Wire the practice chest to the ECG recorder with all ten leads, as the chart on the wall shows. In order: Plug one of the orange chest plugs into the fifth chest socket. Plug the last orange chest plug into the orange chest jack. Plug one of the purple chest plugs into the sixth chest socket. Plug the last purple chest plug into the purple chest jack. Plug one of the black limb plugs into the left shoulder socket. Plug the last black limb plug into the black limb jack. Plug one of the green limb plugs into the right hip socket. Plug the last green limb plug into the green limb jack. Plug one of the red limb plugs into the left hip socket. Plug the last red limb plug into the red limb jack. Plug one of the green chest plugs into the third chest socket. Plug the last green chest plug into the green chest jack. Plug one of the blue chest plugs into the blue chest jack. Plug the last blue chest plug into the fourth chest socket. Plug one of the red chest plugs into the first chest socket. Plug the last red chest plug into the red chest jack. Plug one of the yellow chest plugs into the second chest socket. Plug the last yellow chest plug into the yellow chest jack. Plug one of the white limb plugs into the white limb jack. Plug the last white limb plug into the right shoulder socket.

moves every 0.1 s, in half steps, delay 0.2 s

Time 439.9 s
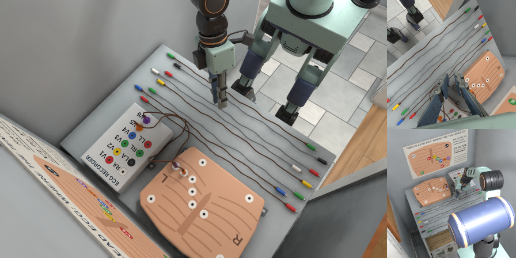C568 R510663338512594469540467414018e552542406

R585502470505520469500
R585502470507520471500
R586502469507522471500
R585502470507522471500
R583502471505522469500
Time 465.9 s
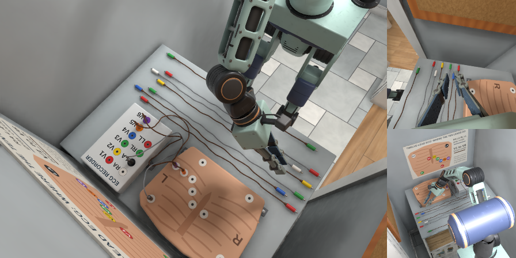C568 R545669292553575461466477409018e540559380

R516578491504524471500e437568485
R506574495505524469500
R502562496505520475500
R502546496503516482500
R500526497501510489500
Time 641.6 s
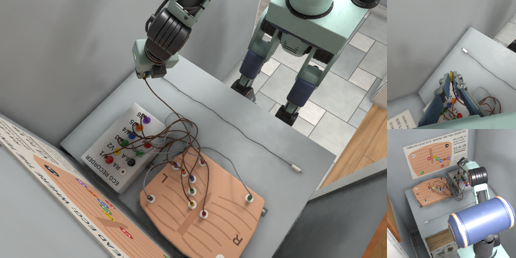C568 R453659360461588528591530529011e541554387

R474498441469520498500
R475498443469520498500
R475500443469520498500
R473500444469522498500
R472502442469522498500
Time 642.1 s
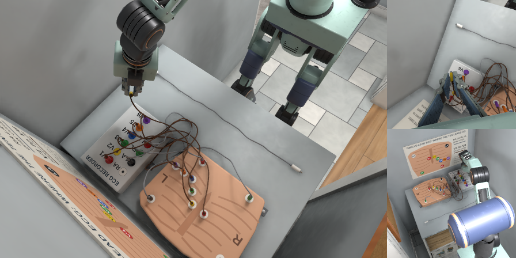C568 R445657344468594509595532501011e533559387

R474504441467520499500
R476506444469520498500
R476514447469522498500
R477528449469522498500
R478542458469520498500
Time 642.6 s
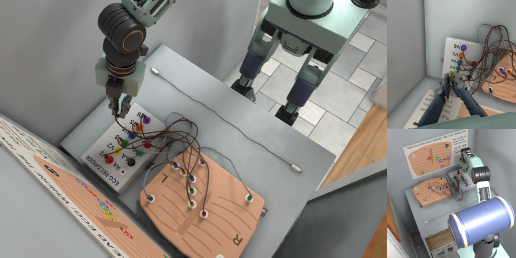C568 R438658328470595488593526473011e527565386

R480550467469520498500
R485560476467520499500
R489562483470520499500
R491556489473518499500
R494550492477516498500
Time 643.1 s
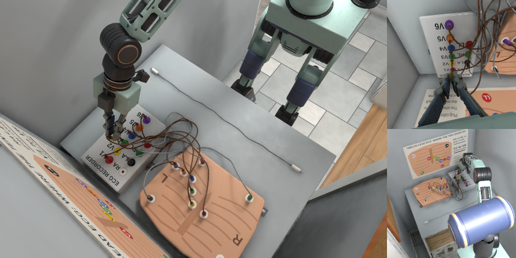C568 R433670317468589467585512449011e520572387

R497540497483512499500
R499526498489506499500
R500514500496502498500
hold
hold
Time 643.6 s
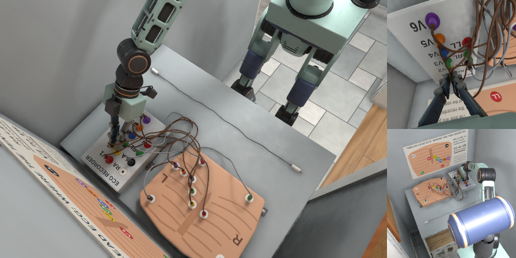C568 R431682315464582455578500437011e514576392

hold
R500504500
R500508497
R500510497
R500512500
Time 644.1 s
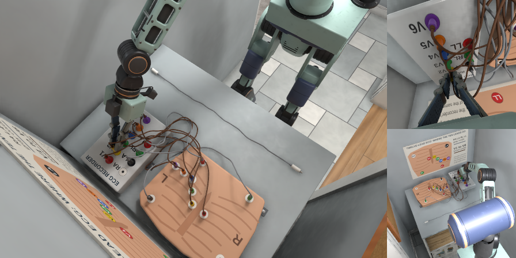C568 R431683315464582455578500437011e513577392

R500514503
R500516503
R501520502
R503522503
R503524503
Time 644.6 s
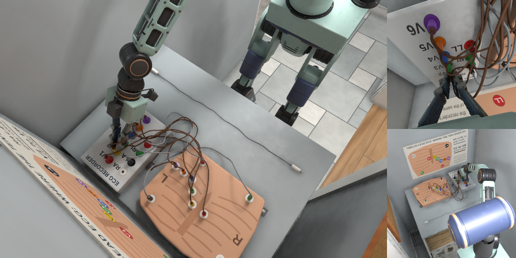C568 R431685315464582455578500437011e513578392

R503526503
R503526503503500497500
hold
R501512502
R500506500
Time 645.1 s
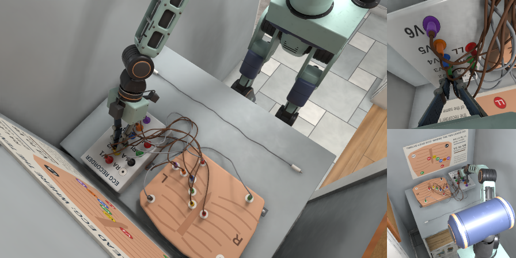C568 R431687315463581454578500437011e512579392

R500502500
R500498500
R500496500
hold
hold
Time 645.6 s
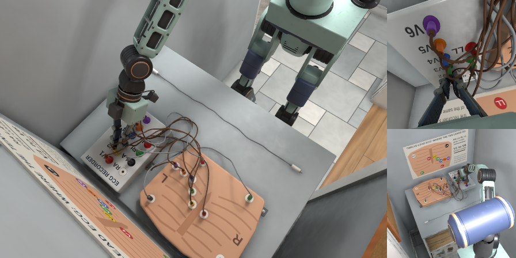C568 R431687315464582455578500437011e512579392

R500496500500500500510
R500496500500500500507
hold
hold
R504496505
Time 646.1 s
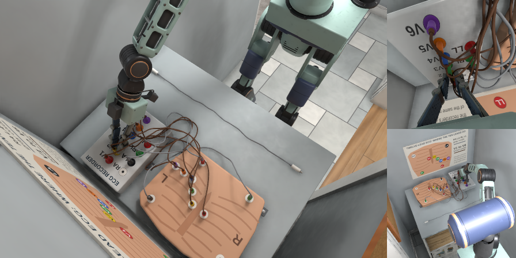C568 R431686315464582456578500437018e512579391

R509482511
R514466517
R519456523503498500500
R522450529507494502500
R520446530514490501500
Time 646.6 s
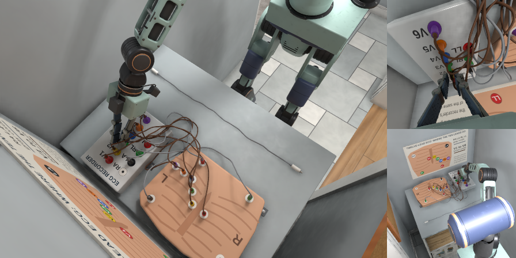C568 R433682317464582456578500437018e514575393

R522448532521486500500
R524454532527482501500
R525460539531478502500
R525466545532478504500
R526476549532478504500
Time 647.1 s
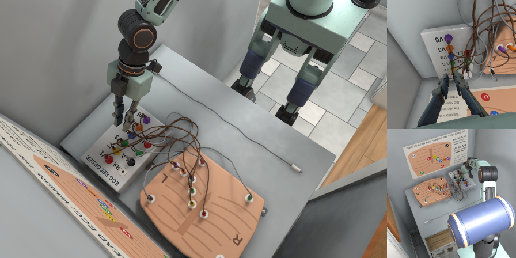C568 R439667327467588466585512449018e524563395

R527484550533478501500
R526490552534478503500
R527496550534478503500
R527500553534478503500
R525500555532476504500
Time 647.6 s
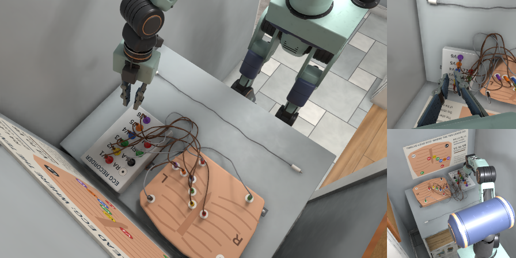C568 R447662340469594487593527474018e532557394

R524502553532478504500
R528502552534478503500
R528502552534478503500
R527504553532478504500
R526504552531478502500
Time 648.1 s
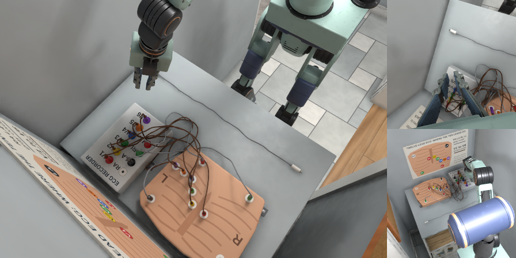C568 R453662354467594507594533500018e539553393

R528504552533478501500
R527506550532480504500
R526512552532478504500
R523522549534478503500
R520532546534480503500
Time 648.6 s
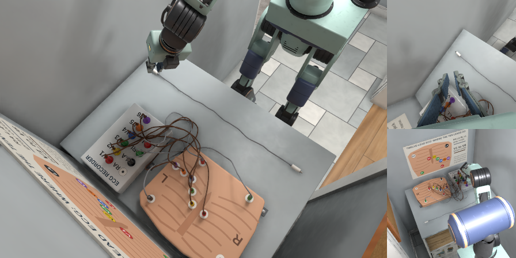C568 R460663368460588526590532530018e546549391

R517544538532478504500
R512552529531478502500
R507558520531478502500
R500562513532478504500
R499564508532478504500
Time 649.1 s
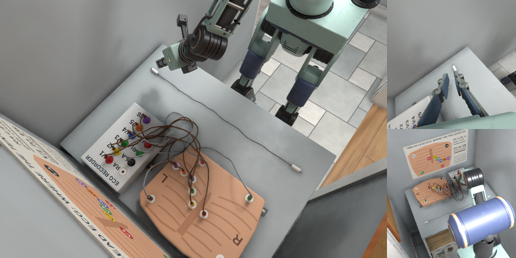C568 R465674380450575543579520558018e547553383

R497564503531478502500
R497560503528480502500
R497544500521486503500
R498526501513490502500
R500512500
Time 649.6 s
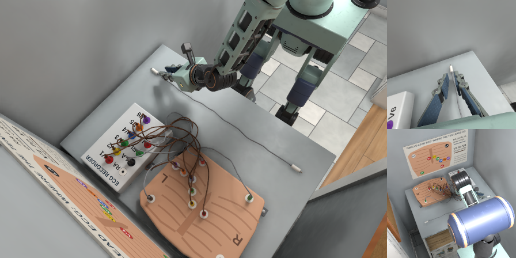C568 R465689381439561551567504575018e544569365

hold
hold
hold
R483502514500502500500
R467506526500504500500
R459510529500506500500
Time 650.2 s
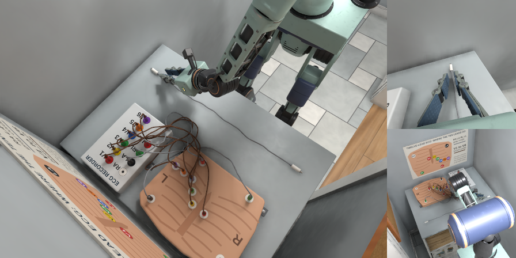C568 R464692381436557552563500578018e544573361

R464514528
R471520525500504500500
R480520514500504500500
R489520509e480516501
R495516504
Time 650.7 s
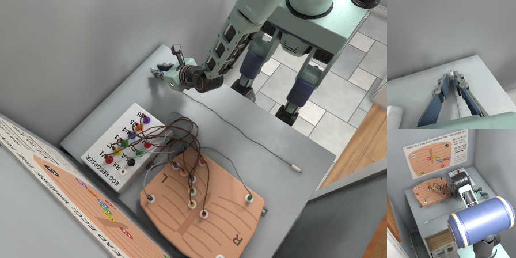C568 R455696388439557555566500575018e538578362

hold
hold
R498504501499500498482
hold
hold
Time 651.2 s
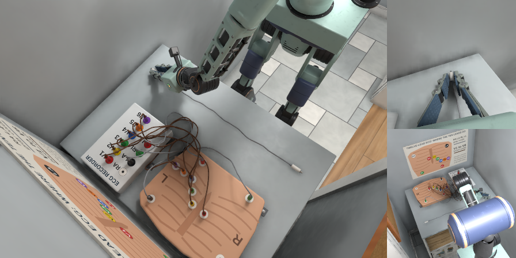C568 R454699390439557555567500574018e535580362

R499502498498500501500
hold
hold
R499500498
R498488494
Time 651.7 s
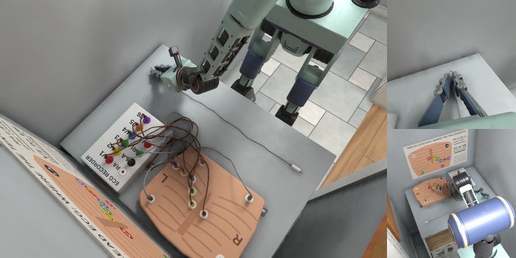C568 R454699390439557555567500574011e535580362

R498470491496502498500
R498450488489508499500
R495434485483512499500
R495424478477516498500
R493422477472520498500
